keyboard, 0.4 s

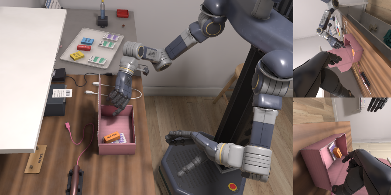R -59 815 811, -59 76 -26, 38 -3 -93, 48, tips 15 4 124, 15 90 126, 7 43 74, -10 40 66, -22 39 60. L 159 720 516, -83 53 -14, 17 0 -98, 96, tips 15 12 123, 21 -106 124, 4 -106 125, -13 -107 122, -28 -104 102. Base. Camera 904, 7 68 73, 100 -10 0

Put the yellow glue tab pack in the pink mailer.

R> a28 f2 w92 k1 e13 l1
